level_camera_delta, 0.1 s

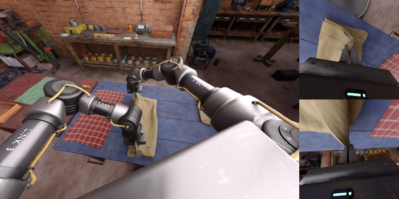R -121 624 585, -8 85 52, -99 0 -16, 4. L -75 635 164, 0 100 -2, -100 0 -5, 8. Base. Camera 1507, 0 78 63, 100 0 0

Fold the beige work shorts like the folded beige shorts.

R489518495500501501502 L487515495502506499496 B500500500
